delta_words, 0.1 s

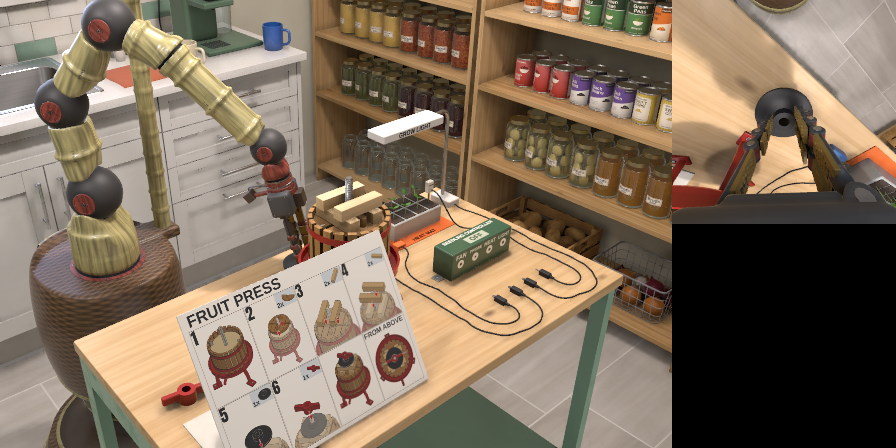R -91 916 1464, 23 97 -2, 15 -1 99, 35. Base. Camera 948, 0 50 87, 100 1 0

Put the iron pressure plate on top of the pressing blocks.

R left 2 up 30 away 4 tipnear 1 close 11 B500500500
